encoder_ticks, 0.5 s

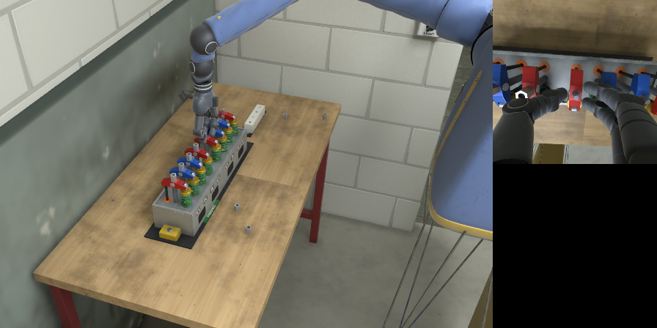R joints 100 22 -123 77 -63 15 -127, 912 -176 191, 0 0 -100, 4 -100 0, 24, tips 0 -24 176, 15 23 178, -15 23 178. Torso joints 900. Base. Camera 251 1156 1162, 29 -75 -60, -93 -36 0
3188,2303,646,2924,1327,2218,602,24,0,-24,176,15,23,178,-15,23,178,900,0,0,2048

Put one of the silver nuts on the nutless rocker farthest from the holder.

3208,2312,662,3041,1323,2181,697,27,0,-25,177,15,24,178,-15,24,178,899,0,0,2048
